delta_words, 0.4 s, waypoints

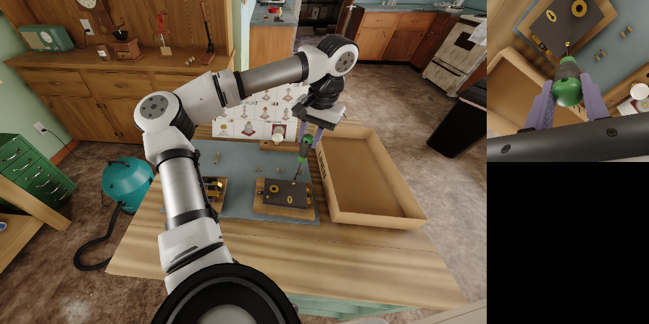R 187 350 415, 1 100 1, -79 0 61, 31. Base. Camera 613, 0 73 69, 100 0 0

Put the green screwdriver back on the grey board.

R left 8 up 5 away 33 tipnear 2 ccw 25 tipright 6 close 9 B500500500
